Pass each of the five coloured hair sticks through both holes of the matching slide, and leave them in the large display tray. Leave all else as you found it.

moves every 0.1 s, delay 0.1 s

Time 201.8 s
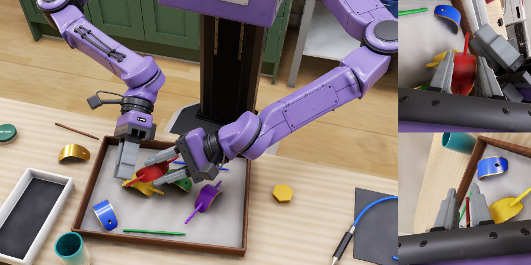C551 R459672362485548413452573549022e413643472 L474675367411545492460431560034e593630413

R497497505505478506500 L499500487484511490500
R499500507504478507500 L500500486483511491500
R500502508504479507500 L499501486483511492500
R500503508503479507500 L499500486483510492500
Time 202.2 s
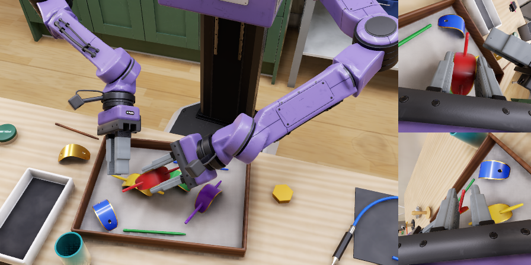C551 R458671364504552415434566537022e405640477 L473675362416554494462450578034e588627411

R500502508503479507500 L498501486483510493500
R499503508502478507500 L499502486483510493500
R499503508502478507500 L499502486483511494500
R499503508501479508500 L499506486482511495500
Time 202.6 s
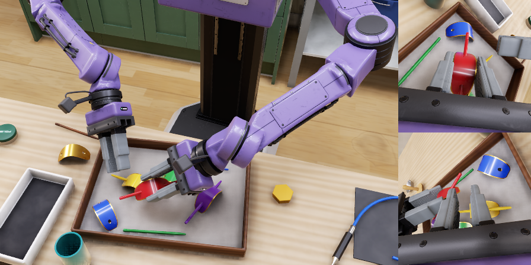C551 R457672367522556420421558519022e401636481 L473675357420560493470472591034e583625410

R500503508501479508500e494491506 L499515486482511496500
R500504509500479508500 L499523488484509496500
R500504508500478507500 L499526489486507497500
R500505508499478508500 L499523493490505498500
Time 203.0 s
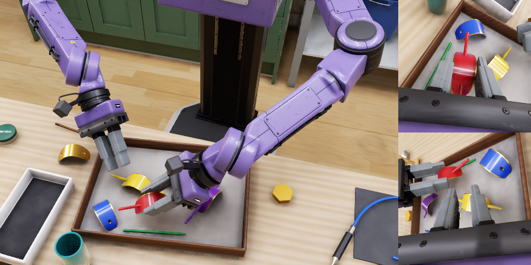C551 R457674370538560429413548494022e398632483 L472682351423563490483496599034e577629410

R499505508499478508500 L500516496
R500504508498480507500 L500509499
R500503508498483505500 L500504500
R500503505498489504500 L500502501500500500513
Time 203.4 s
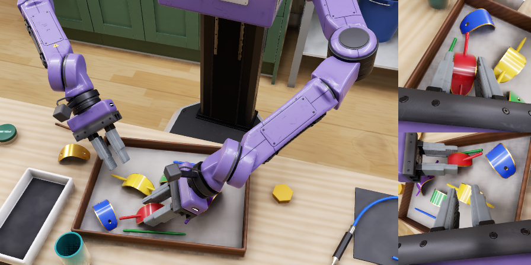C551 R457675373548562438413541473022e398632483 L472687350423563488486501599034e576632410

R500501503499494502500
L500500500
hold
hold
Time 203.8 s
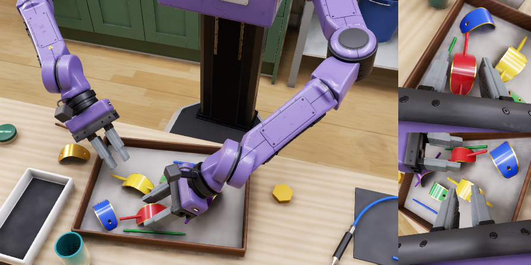C551 R457676374551563442414539466022e398633484 L472687350423563488486501599047e576632410

hold
R500499501499495502500 L500491500
R499497502498489504500 L500483500
R498496503497483506500 L500479500
R497495503497481506500 L500483501
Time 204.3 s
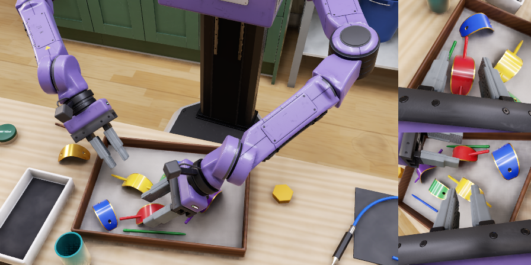C551 R457675374555564446417534455022e399633483 L472682350423562488486501599047e577630410

R498495503496480506500 L502489499500501501500
R498495503495480505500 L503494497500502501500
R498496503495480505500 L505497494500503501500
R498496503495480505500 L505498493500504501463
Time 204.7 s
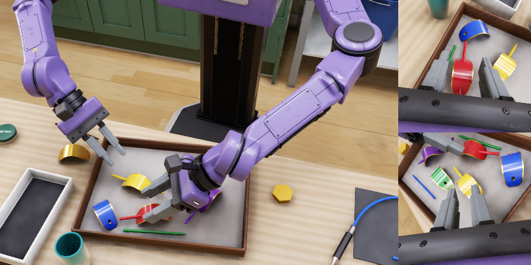C551 R456673375562565456427526436022e400633481 L473679350422562489487501599047e577629410

R497495503494480505500 L506499493500504501500
R498496504494480504500 L506499493500504501500
R497496504493481504500 L506499492500504501500
R498497504494481503500 L506499492500504501500
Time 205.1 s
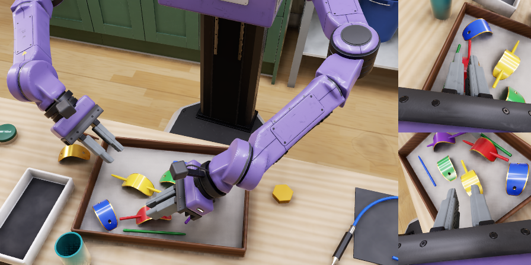C551 R455672377568566469447516417022e404632476 L475679346421561494493501600010e575631410

R497497503493480503500 L507501492500504500500
R498497503493480503500 L507501492500504500500
R497497503493480503500 L506502493500504501500
R497497503493481502500 L505501494500503501500
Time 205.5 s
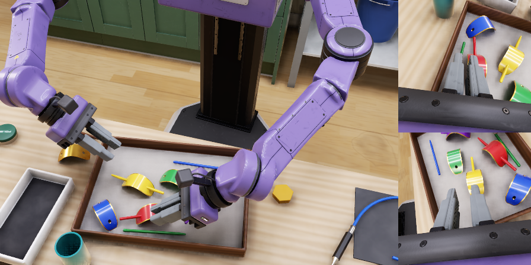C551 R454671378572567480466508406022e407631473 L477679344420561498497500600010e573632410

R498498503494483501500 L504501495500503501500
R499498502495487501500
R499499502497492501500 L502501498
L501500499
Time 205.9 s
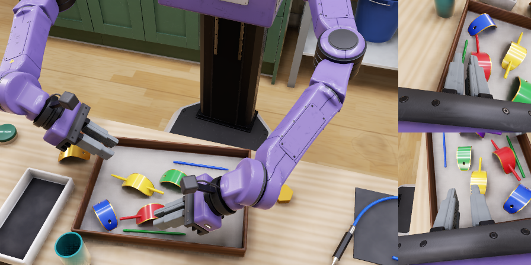C551 R453670379574567489486500401022e412629469 L478680342420560500501500600010e570633410

hold
hold
hold
L500508500
L500516500
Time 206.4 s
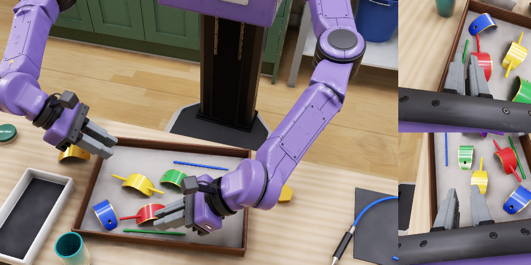C551 R453670379574567490488499401022e413629468 L479680342420560500501500600010e570633410

L500523501
L500523500
L500520500
L500513500
